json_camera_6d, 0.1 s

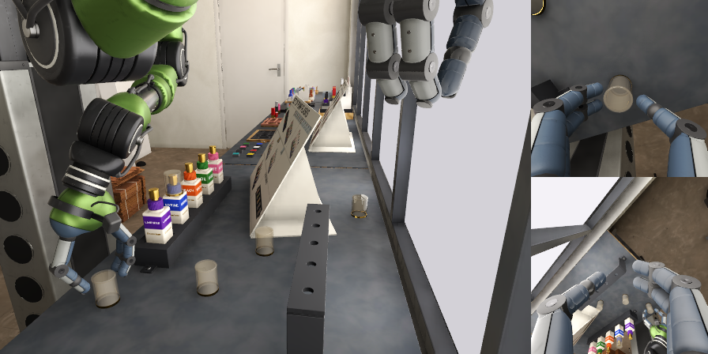R 114 -69 249, 2 95 32, -77 22 -60, 33, tips 0 -26 145, 12 25 147, -12 25 146. L -264 157 579, 7 93 37, -65 32 -69, 42, tips 0 30 145, 12 -29 147, -12 -29 146. Base. Camera 377, -2 -95 -32
{"right": {"position": [0.114, -0.069, 0.249], "rotation": [0.635, 0.232, -0.737, -0.772, 0.221, -0.596], "gripper": 0.033, "thumb": [0.000, -0.026, 0.145], "index": [0.012, 0.025, 0.147], "middle": [-0.012, 0.025, 0.146]}, "left": {"position": [-0.264, 0.157, 0.579], "rotation": [0.759, 0.191, -0.622, -0.647, 0.321, -0.692], "gripper": 0.042, "thumb": [0.000, 0.030, 0.145], "index": [0.012, -0.029, 0.147], "middle": [-0.012, -0.029, 0.146]}, "base": [0.000, 0.000, 0.000]}

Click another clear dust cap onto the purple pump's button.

{"right": {"position": [0.114, -0.069, 0.249], "rotation": [0.635, 0.232, -0.737, -0.772, 0.222, -0.596], "gripper": 0.034, "thumb": [0.000, -0.026, 0.145], "index": [0.012, 0.025, 0.147], "middle": [-0.012, 0.025, 0.146]}, "left": {"position": [-0.263, 0.168, 0.583], "rotation": [0.760, 0.190, -0.622, -0.647, 0.319, -0.693], "gripper": 0.026, "thumb": [0.000, 0.023, 0.145], "index": [0.012, -0.022, 0.147], "middle": [-0.012, -0.022, 0.146]}, "base": [0.000, 0.000, 0.000]}
